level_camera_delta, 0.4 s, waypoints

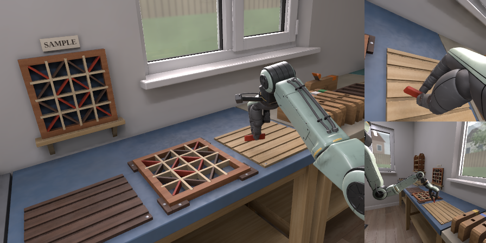R 219 385 811, -1 100 6, 5 -6 100, 0, tips 20 46 148, 22 67 150, 8 53 76, -13 51 68. Base. Camera 449, -3 37 93, 100 9 0

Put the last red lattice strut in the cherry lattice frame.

R431507428499525500500t501512496i502488496m500500500r500500499 B500500501
